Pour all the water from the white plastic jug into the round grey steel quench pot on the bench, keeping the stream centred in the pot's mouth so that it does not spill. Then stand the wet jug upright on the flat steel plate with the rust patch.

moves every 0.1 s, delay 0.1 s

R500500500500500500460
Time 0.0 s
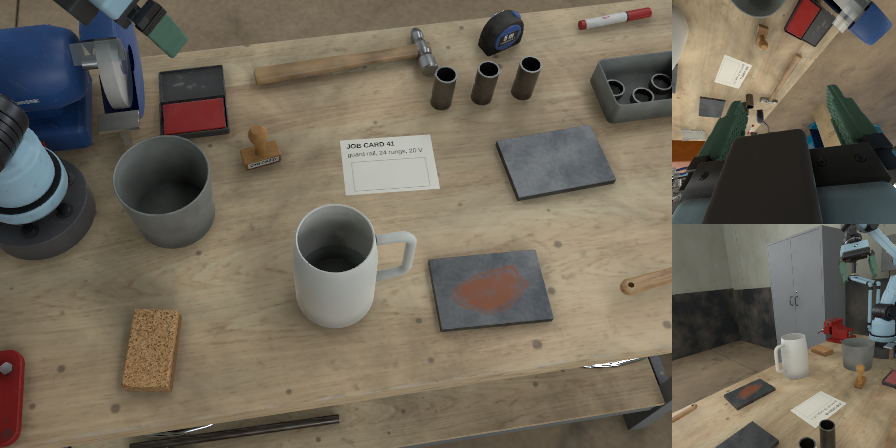C561 R447650398517592536423489563094

R502502497499498499460
R506504492498495498460
R511508485496491495500
R516512479494487493460
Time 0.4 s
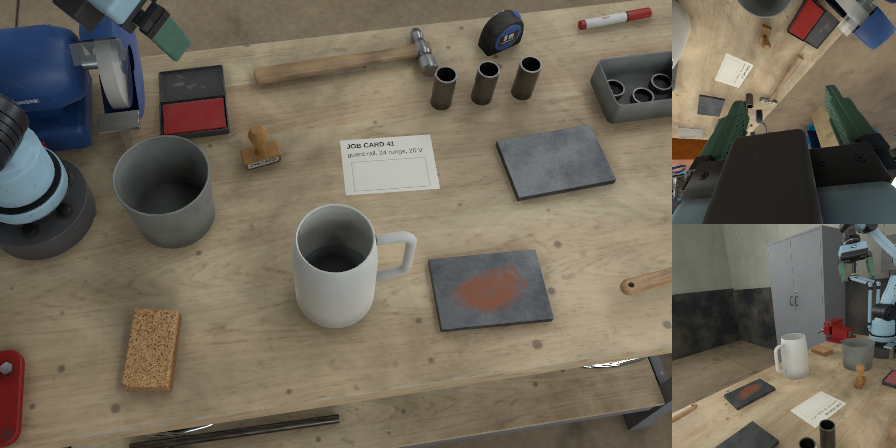C561 R449651396517592535421492560083

R522517472492482491472
R527520466490477489500
R529522463488473487500
R530523461486471487500
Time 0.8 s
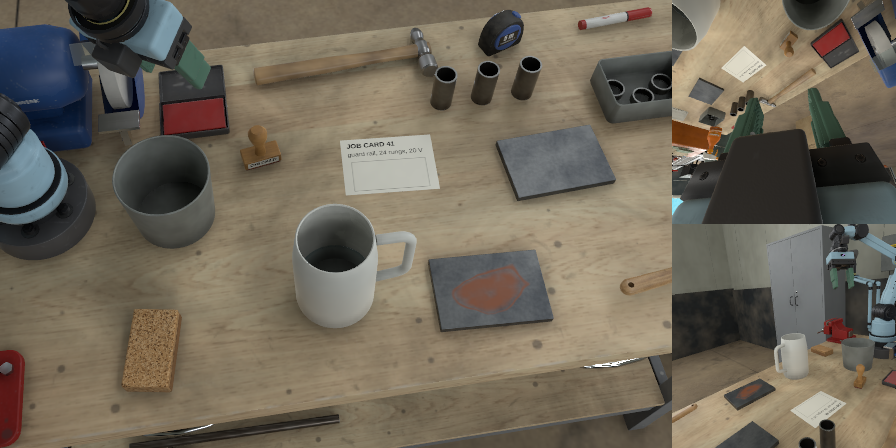C561 R458658384521593530408509537049

R530524462485470487500
R529523464485469488500
R528522466484469488500
R526522467483468489500
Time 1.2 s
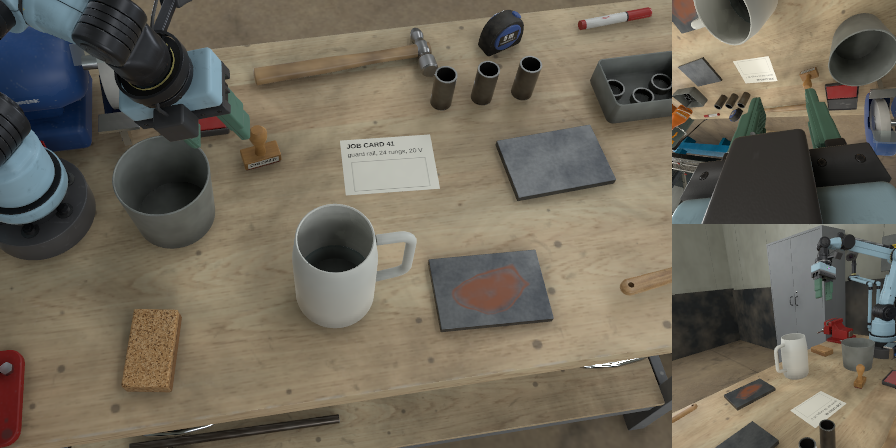C561 R470667370527594522404529493048

R524521470482468489500
R523520473482468490500
R522519476481468491500
R520518478481469492500
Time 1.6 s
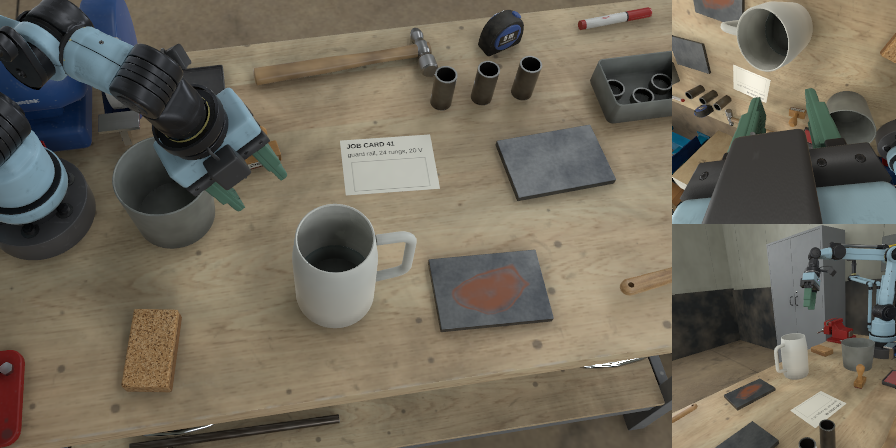C561 R480676358533594513423535447048

R518517480480469493500
R516516483480469494500
R515515486480469495500
R513514488479469495500
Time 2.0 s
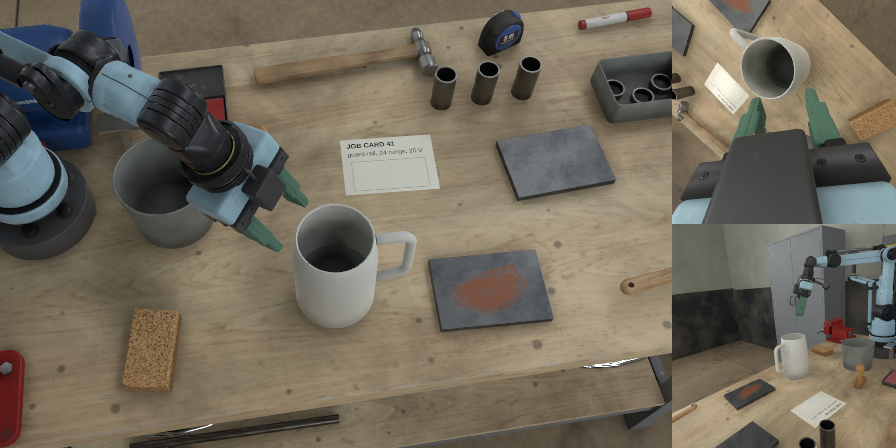C561 R487682351539592503456521413048

R510512491481472496500
R507509494483476497500
R506507497487482498500
R504505498490487499500
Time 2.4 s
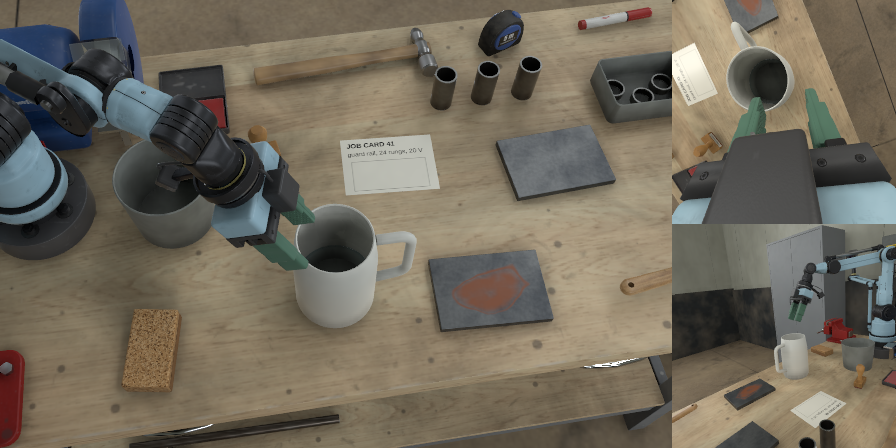C561 R491687347544590496492499400048

R502503499494492499500
hold
hold
R500501500
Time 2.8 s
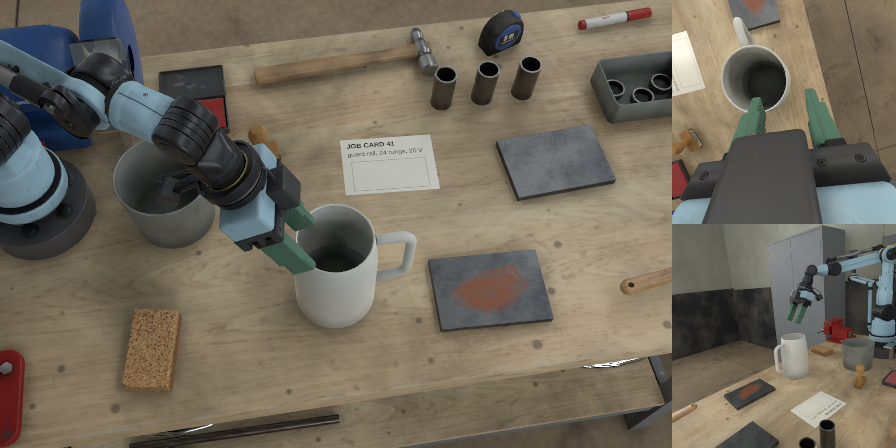C561 R492688347546589494502492400048

R503505499
R506511499
R510520498
R513528497
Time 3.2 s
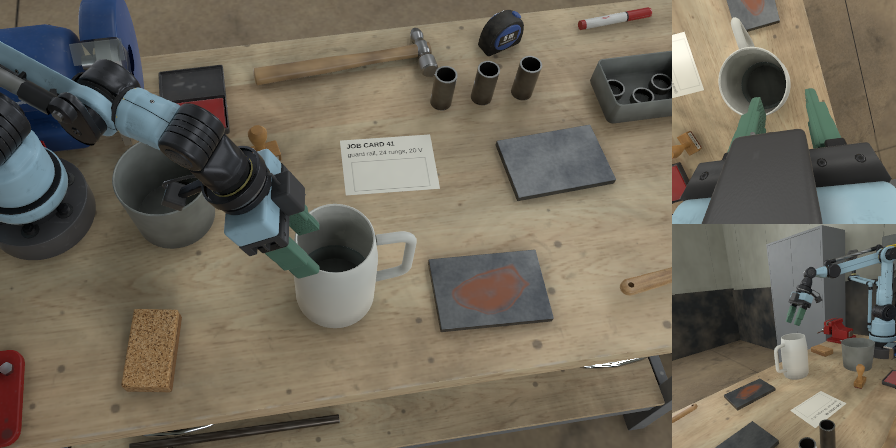C561 R493691347546589494502492400048

R517536496
R520540496
R519538496
R517533497
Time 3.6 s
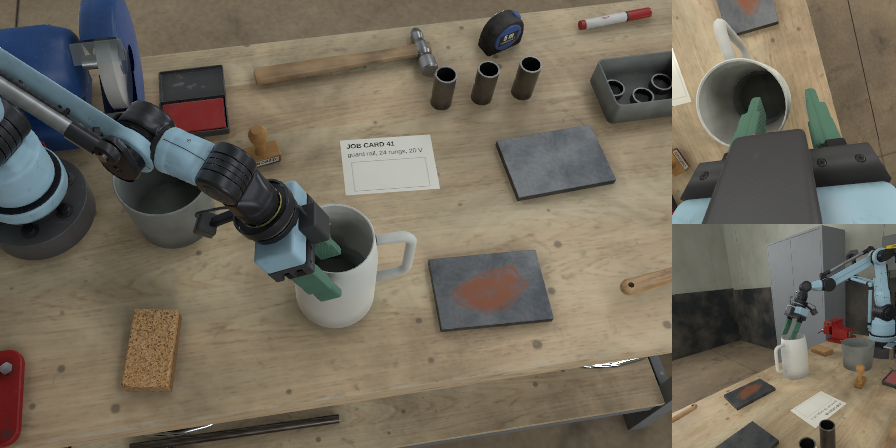C561 R500705345546589494502492400048

R512524498
R508516499
R504509499
hold
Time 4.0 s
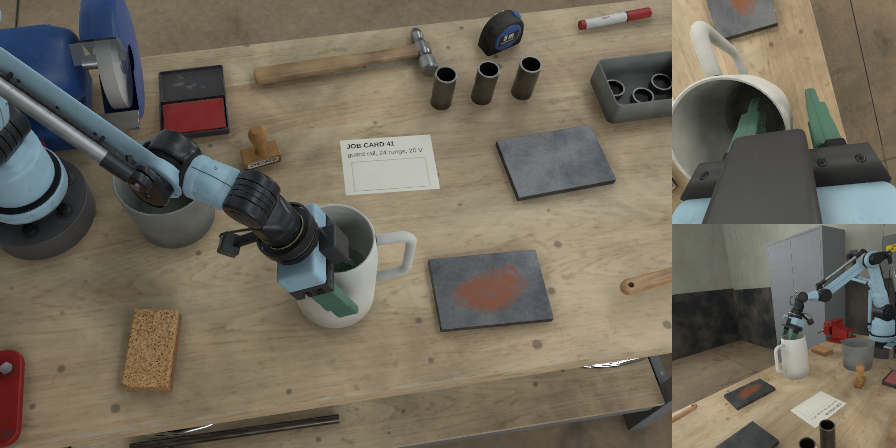C561 R505714345546589494501492400048

hold
R500499500500500500460
R500499500500500500460
R500500500500500500460
hold
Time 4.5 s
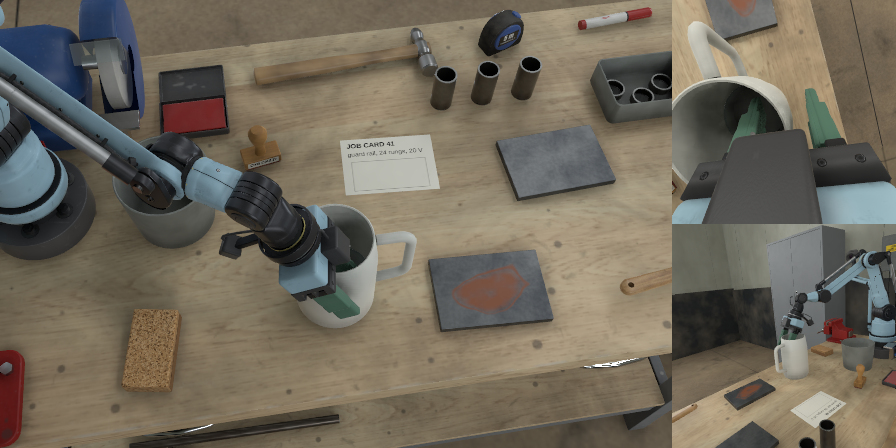C561 R505715345546589494501492400048

R500500500500500500463
hold
hold
R500500500500500500500
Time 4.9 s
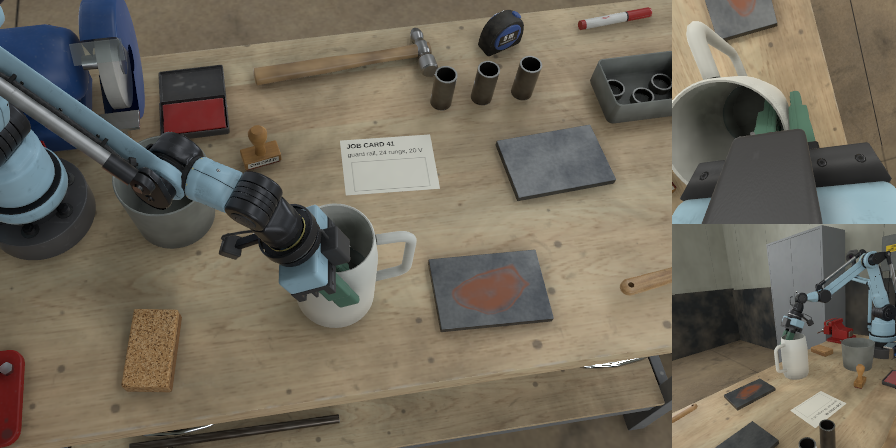C561 R505715345546589493502492400015

hold
hold
R500494501
R499487503500498500500
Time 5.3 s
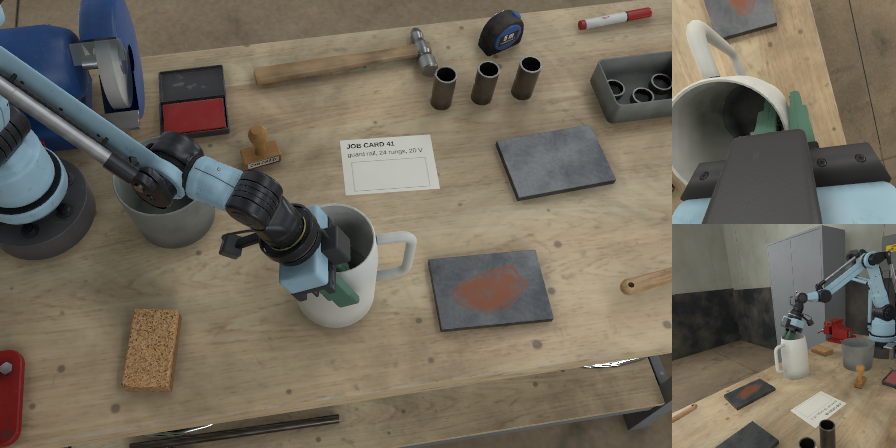C561 R505715344545589493502491400015

R497482507498495499500
R493480510496491498500
R491482515494487497500
R489483519493484496500
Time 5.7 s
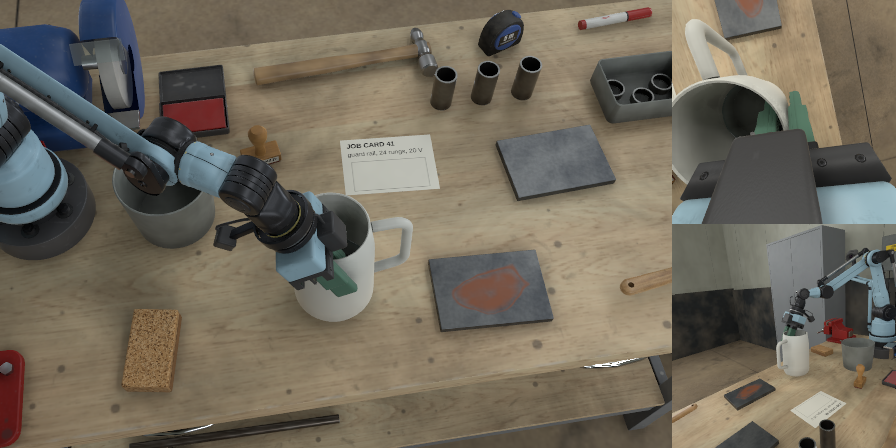C561 R504709347547588492508487401015

R488486521493483496500
R487488521493483495500
R488490521493483495500
R488491522493483494500
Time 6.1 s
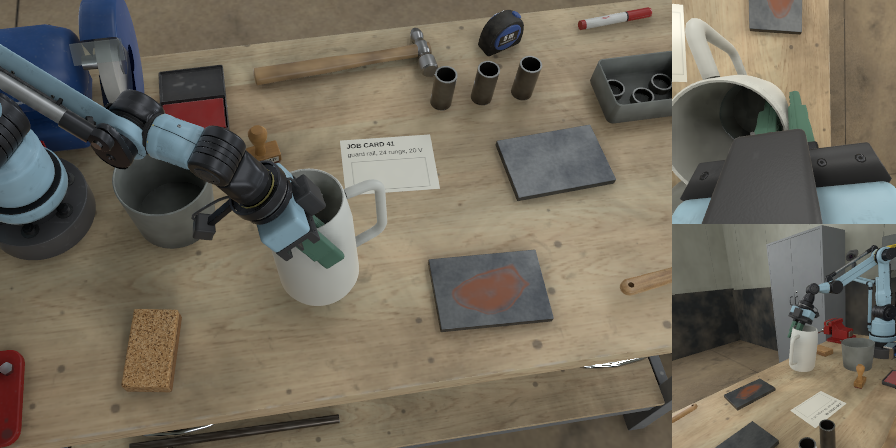C561 R499704354553584494529476407014

R488490523493482494500
R487490523493482494500
R487489522494482493500
R487490522495482492500
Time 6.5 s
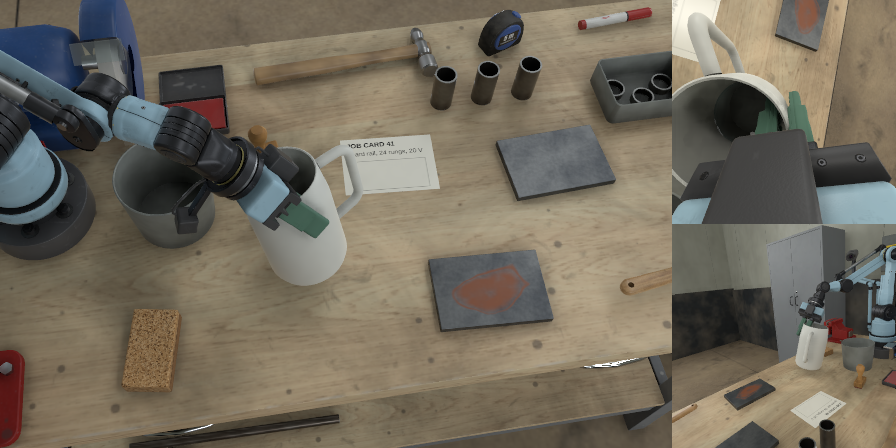C561 R494701363561579500547463420014

R488489522495483492500
R488489522495483492500
R488488523496482492500
R487489522497482491500
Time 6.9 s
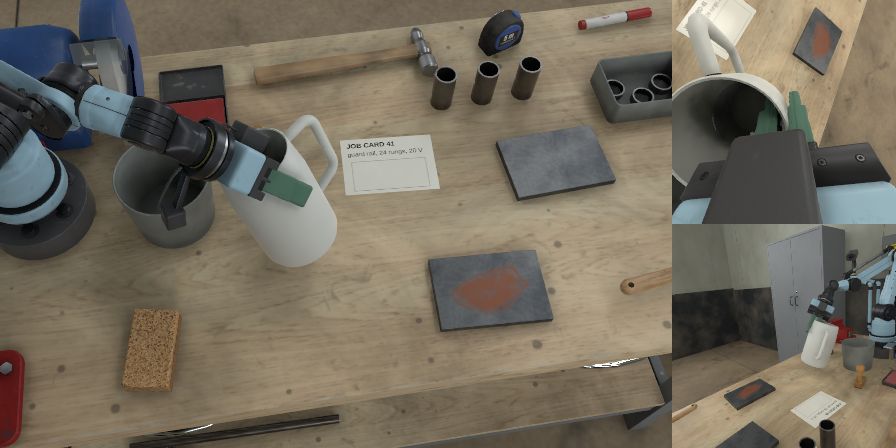C561 R489697372568572510560452436014

R487489522497482491500
R487490523497483491500
R487490524498483491500
R487490524498482490500
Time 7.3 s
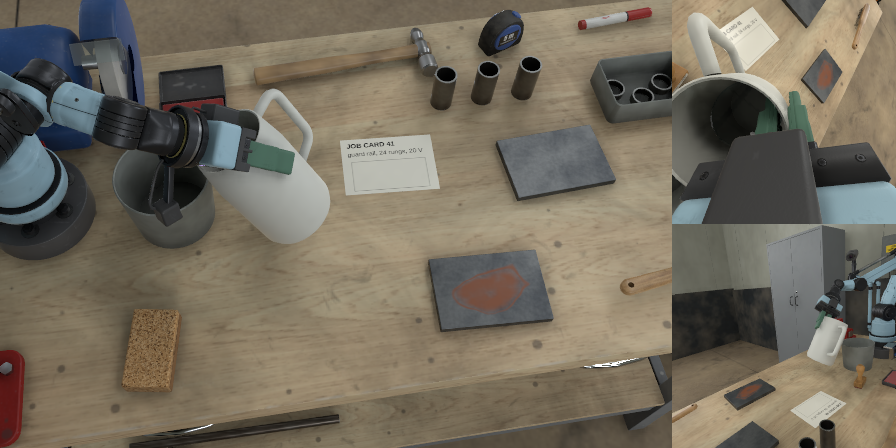C561 R484693381573564524567441455014

R487490523499482490500
R487491522499483491500
R488492520500485492500
R490493517500488493500
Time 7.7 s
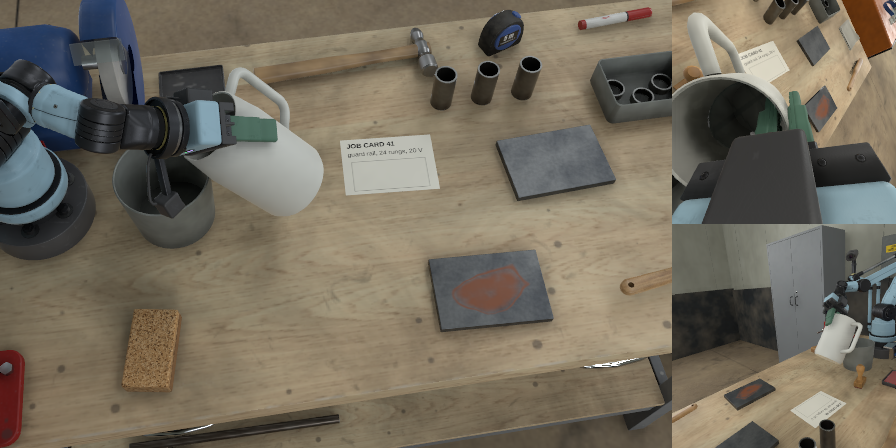C561 R478689390573555540567432472014

R492494512501491495500
R495495508501494496500
R497497504
hold
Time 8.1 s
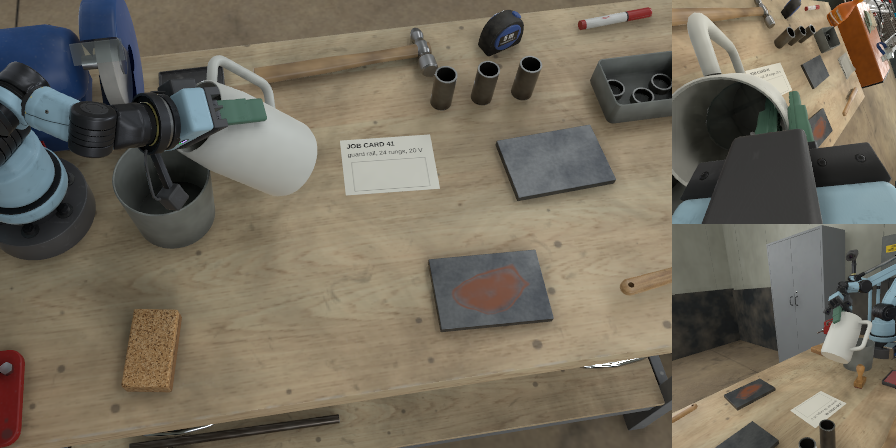C561 R475687395570550551565427481014

hold
hold
R499498501501499497500
R497498503501497495500
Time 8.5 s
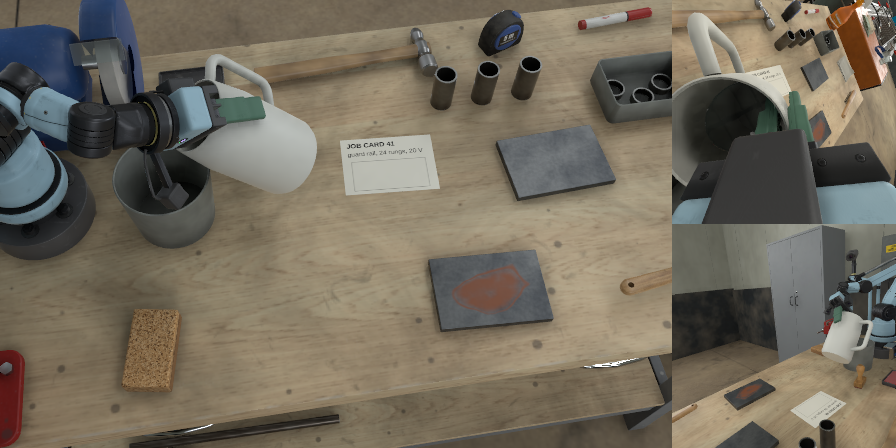C561 R475687396571549551565426481014

R495498504501496492500
R493498505501495489500
R492497506501495485500
R490497506501494484500
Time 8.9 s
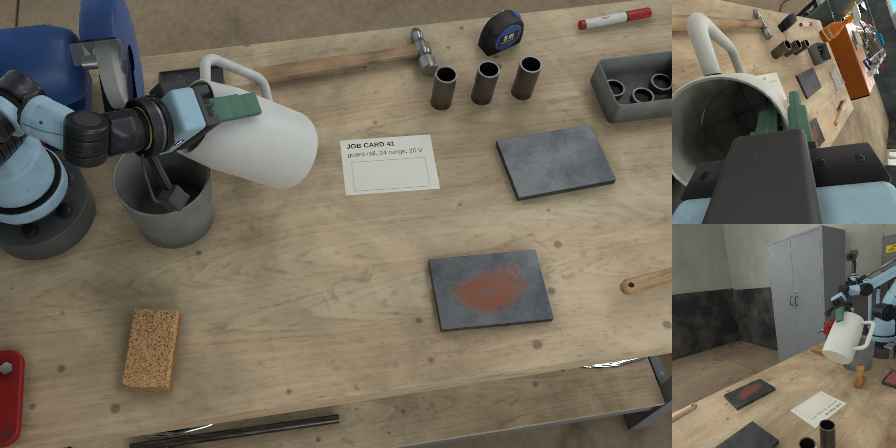C561 R473687397573541555558420484014

R489496505501493484500
R489496504502493486500
R490496504503494488500
R491496503503495490500
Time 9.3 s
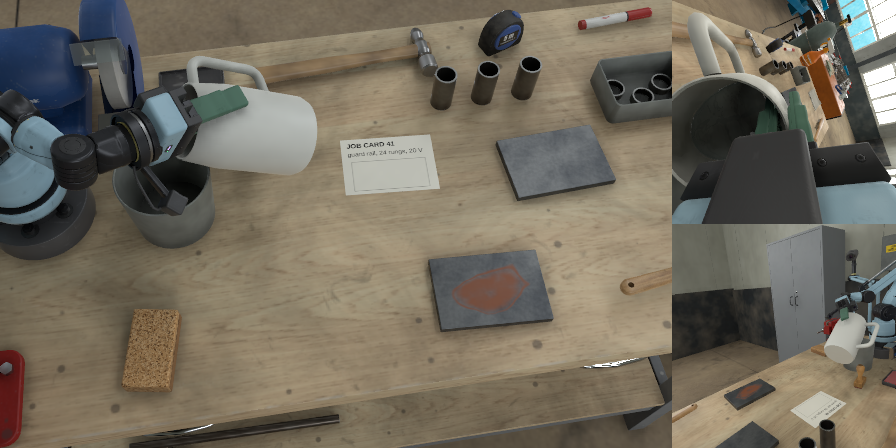C561 R469686399574525562541410486014

R493496502503496491500
R494496502503496492500
R495496502503497494500
R496496501502498495500
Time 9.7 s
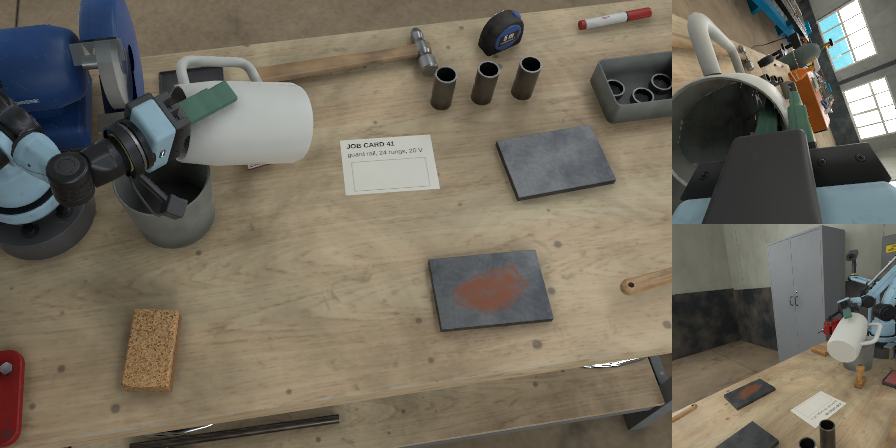C561 R466685400573513567531406485014

R496496501502498495500
R496496500502497495500
R496496500503497495500
R496496500503498495500
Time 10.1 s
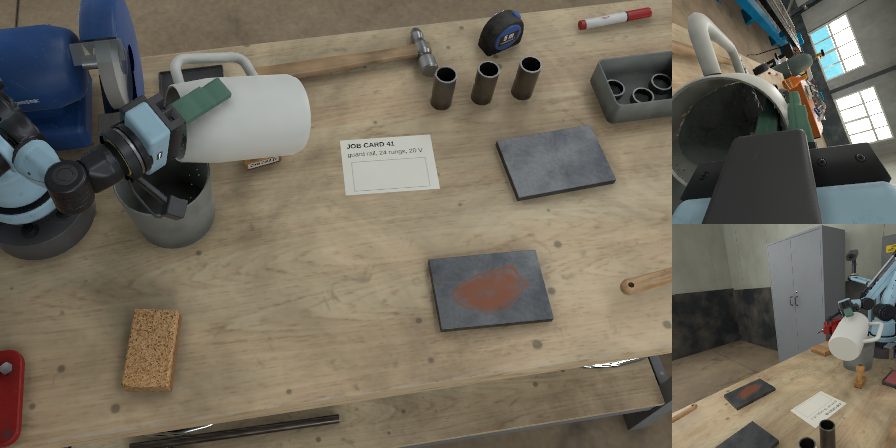C561 R464684401571507570526405484014

R495496501503498494500
R495496500502498494500
R495495500502498494500
R496494500502498495500
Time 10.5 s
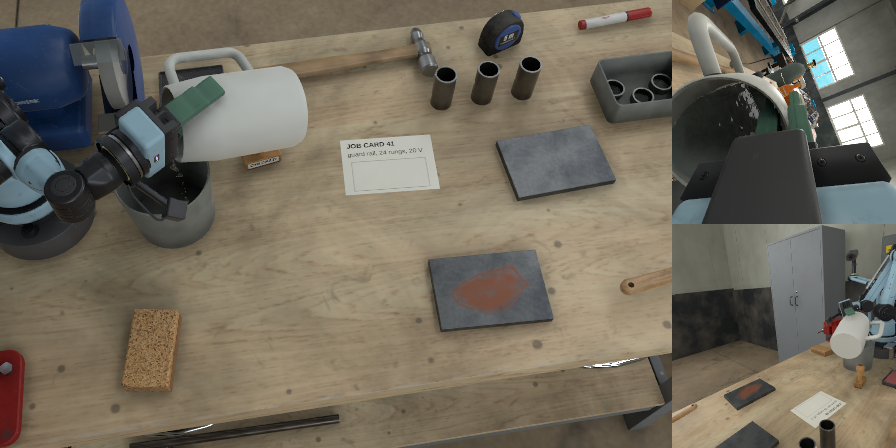C561 R462683401569500572520404481014

R496494500503498495500
R496494500503498495500
R496494500503498495500
R495495500502498495500
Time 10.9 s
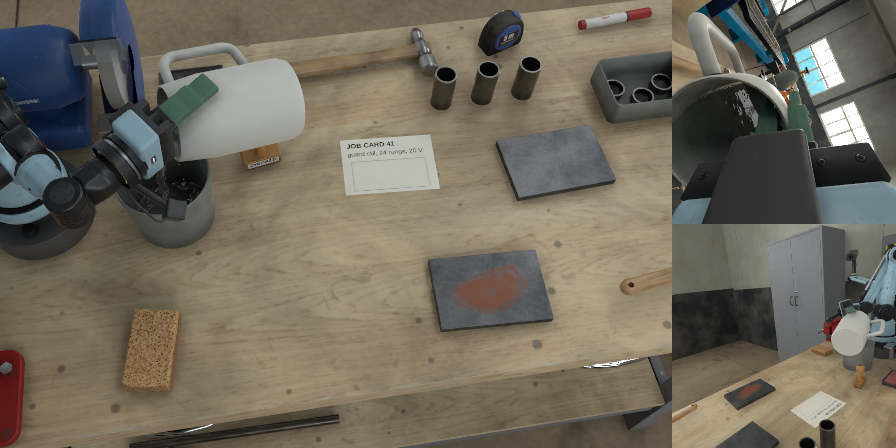C561 R461681401567494574515403479014

R495494499502498495500
R495494500503498495500
R496494500503498495500
R496494499503498495500
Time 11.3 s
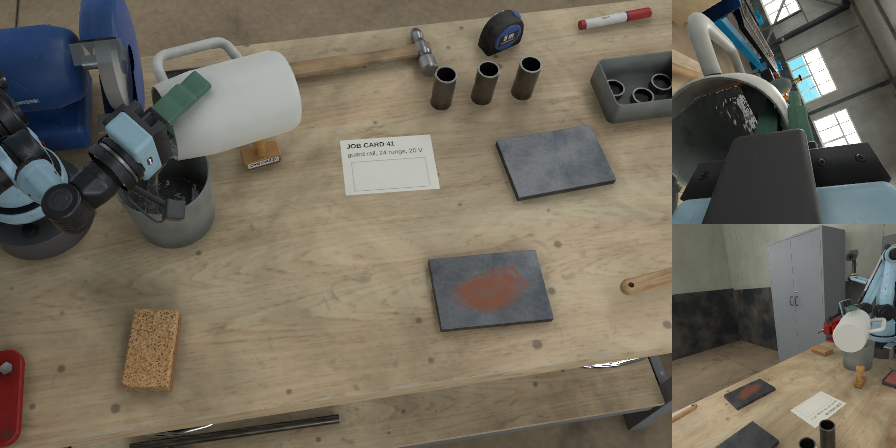C561 R459679400564489576510403477014

R495493499503498495500
R495493499503498495500
R495493499503498495500
R495494498503499495500
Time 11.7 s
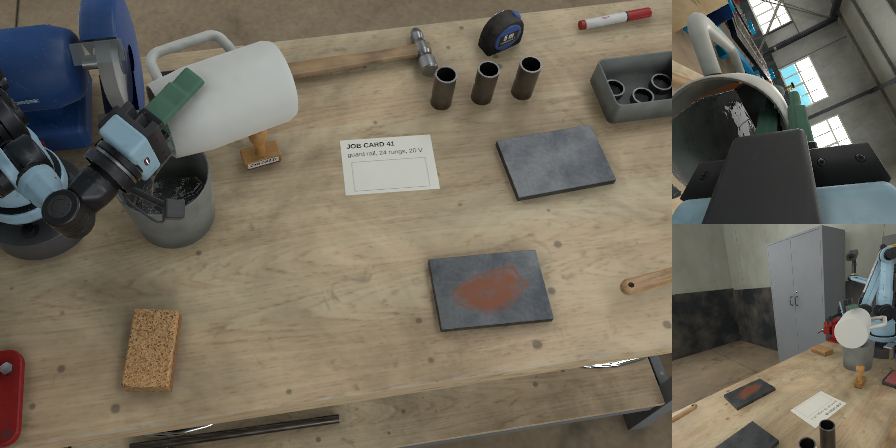C561 R457677400561482577505404474014

R494493498503499495500
R494492498503498495500
R494491498503498494500
R494491498503498494500
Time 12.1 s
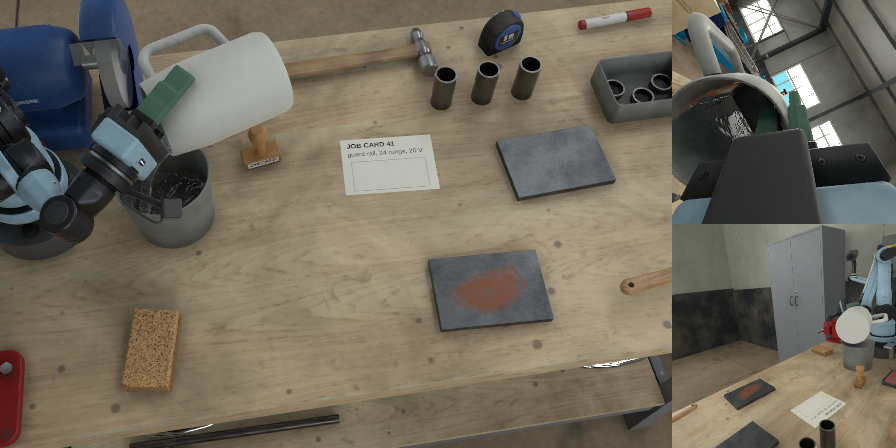C561 R455674399559476577500404470014

R493490498503498494500
R493489497504498494500
R493489497504498494500
R493489497504498494500
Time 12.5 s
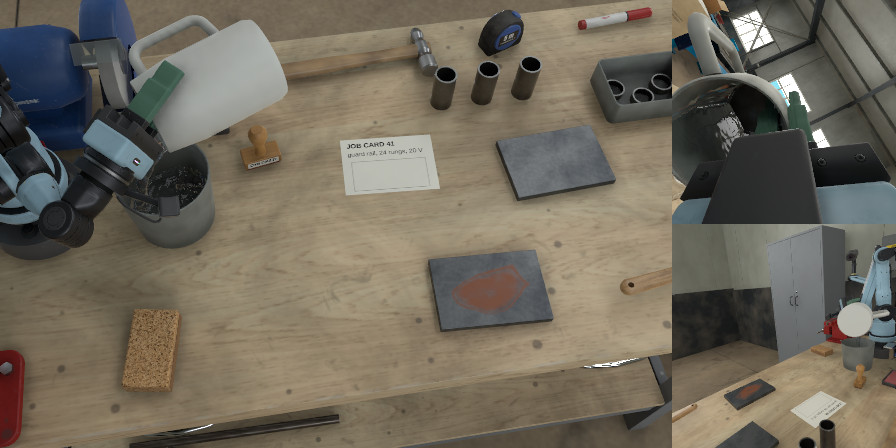C561 R452671398554468578493406467014

R493488497504498494500
R493488497504498494500
R493487496504498494500
R494487496504498494500
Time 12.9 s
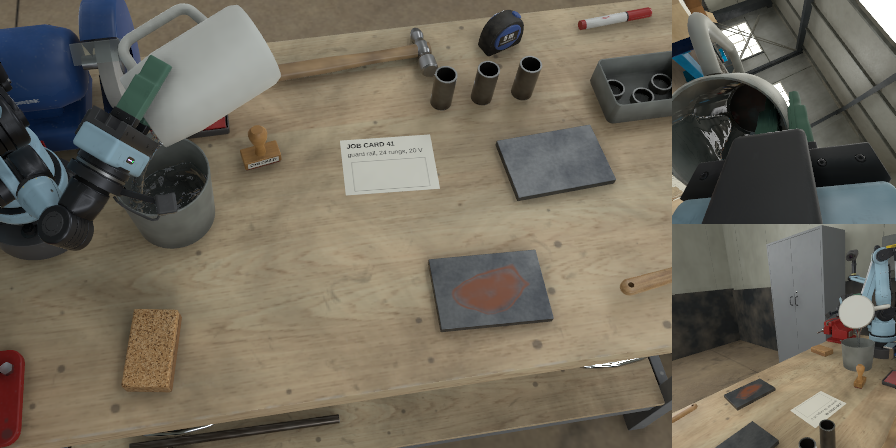C561 R449666397549460577487409461013

R495488497503498495500
R495491498503498496500
R497494499
R499497499
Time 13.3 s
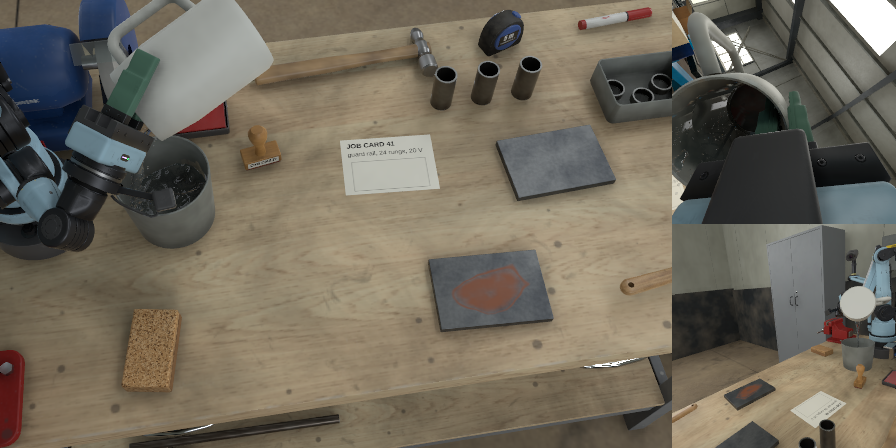C561 R447662396544454577482411457013

hold
hold
R500500500
hold
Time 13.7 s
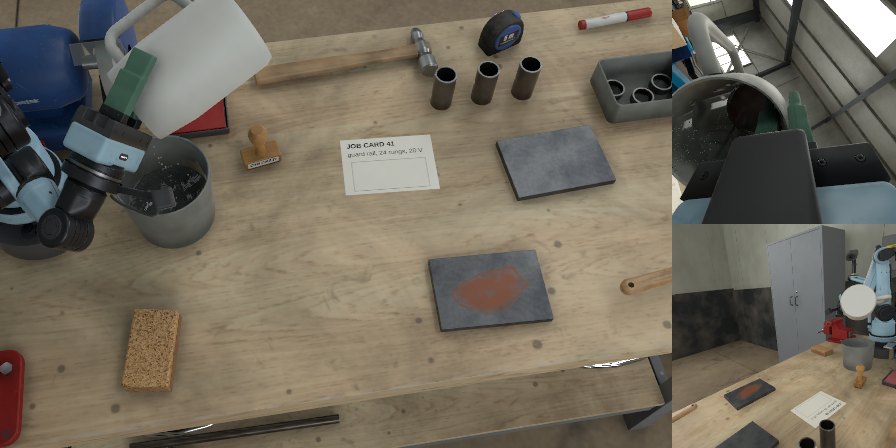C561 R447661395544453577482412457013

hold
hold
hold
hold
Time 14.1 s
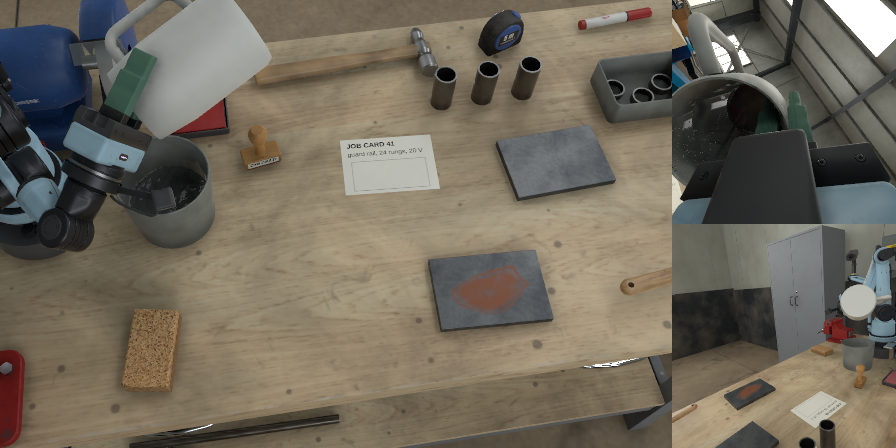C561 R447662395544453577482412457013

hold
hold
hold
hold
